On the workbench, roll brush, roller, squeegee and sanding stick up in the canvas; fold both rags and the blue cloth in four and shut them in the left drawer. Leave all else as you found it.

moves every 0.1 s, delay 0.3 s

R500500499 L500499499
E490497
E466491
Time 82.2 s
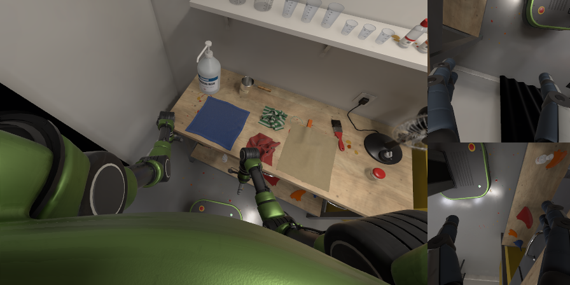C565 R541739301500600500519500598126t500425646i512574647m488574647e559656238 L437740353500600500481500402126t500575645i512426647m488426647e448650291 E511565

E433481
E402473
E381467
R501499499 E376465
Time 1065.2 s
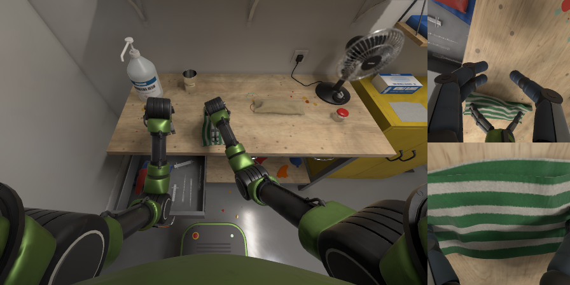C558 R502687392501600499507499400126t500395625i512601629m488603628e536640295 L449658370498600509471491595035t500526645i512475647m488475647e450653276 E500558

R500494499t500502502
R501486499t500503501
R502475499500500501500t500502501i500499501
R503468498500501502500t500500499
R507465497500502504500t500497498
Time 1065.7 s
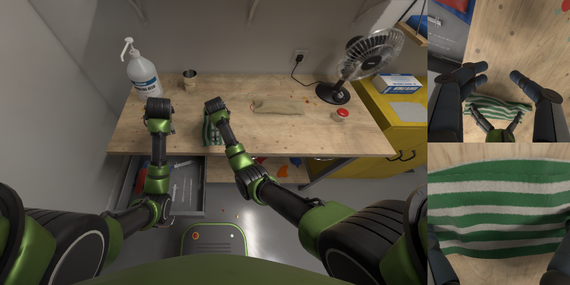C558 R502686392500600499507499400126t500396626i512604628m488603628e536640296 L449658370498600509471491595035t500526645i512475647m488475647e450653276 E500558

R513466496500503505500
R520469496500503505500
R524473495500503505500
R525477495500503504500
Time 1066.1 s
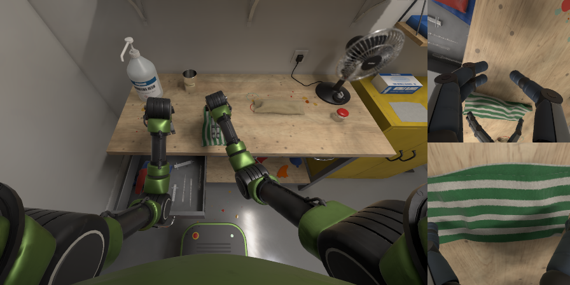C558 R503677392498600499506499400126t500399628i512603628m488603628e537640296 L449658369498600509471491595035t500526645i512475647m488475647e450653276 E500558

R522481495500502503500
R518486495500502502500
R514491496
R509495497500501501500
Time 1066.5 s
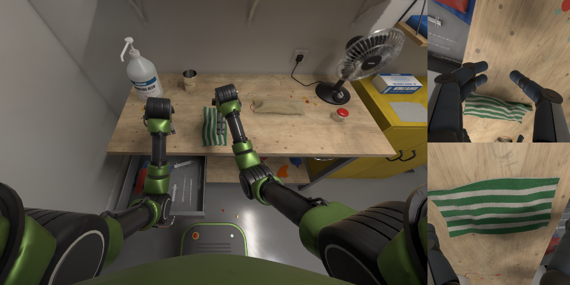C558 R509668391493600500503500400126t500397627i512603629m488603628e541641296 L449658369498600509471491595035t500526645i512475647m488475647e450653276 E500558

hold
hold
hold
Ri500499500
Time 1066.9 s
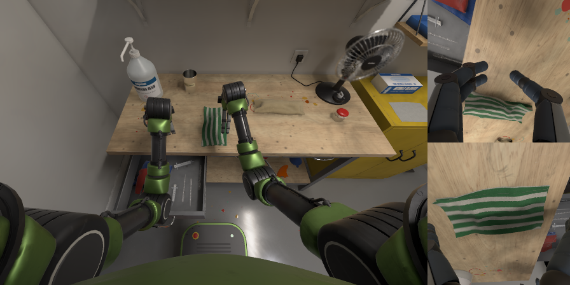C558 R516663390490600500501500400126t500397627i512603629m488603628e543642295 L449658370498600509471491595035t500526645i512475647m488475647e450653276 E500558

Rt500504503i500496503m500496503
Rt500513510i500487509m500487510
Rt500522515i500479514m500478515
Rt500523514i500477514m500476514
Rt500516510i500483510m500483510
hold
